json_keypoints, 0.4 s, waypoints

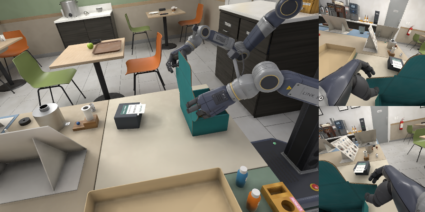R 643 -167 977, 25 66 -70, 94 -35 0, 36, tips 15 21 124, 24 72 126, 6 72 125, -10 40 66, -21 39 60. L 645 159 978, 24 -67 -71, -94 -34 0, 36, tips 15 -21 125, 24 -72 125, 6 -72 125, -10 -40 66, -21 -40 59. Base. Camera 815 682 1363, -6 -82 -57, -98 15 -11
{"right": {"points": [612.7, -246.6, 1061.8, 616.7, -157.2, 977.1, 668.8, -176.5, 977.4], "thumb": [15.1, 21.4, 124.3], "index": [23.5, 71.9, 125.6], "middle": [6.5, 72.1, 125.0], "ring": [-9.9, 39.9, 66.3], "little": [-20.9, 38.8, 59.5]}, "left": {"points": [616.2, 238.8, 1062.6, 618.6, 149.5, 977.7, 671.1, 168.3, 977.8], "thumb": [14.9, -21.4, 124.6], "index": [23.7, -72.1, 125.1], "middle": [6.3, -72.2, 125.4], "ring": [-9.7, -40.1, 65.9], "little": [-21.1, -39.5, 59.0]}, "base": [0.0, 0.0, 0.000]}

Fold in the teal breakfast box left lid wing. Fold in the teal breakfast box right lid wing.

{"right": {"points": [612.7, -246.0, 1061.2, 621.5, -158.3, 976.7, 664.1, -174.2, 976.9], "thumb": [15.1, 26.3, 124.2], "index": [23.5, 65.9, 125.6], "middle": [6.5, 67.1, 125.0], "ring": [-9.9, 39.9, 66.7], "little": [-21.1, 38.9, 59.0]}, "left": {"points": [616.2, 238.7, 1062.3, 623.6, 151.1, 977.6, 666.5, 166.4, 977.7], "thumb": [14.9, -27.4, 124.6], "index": [23.6, -68.1, 125.1], "middle": [6.3, -67.2, 125.4], "ring": [-9.8, -41.0, 66.2], "little": [-20.8, -39.6, 59.0]}}
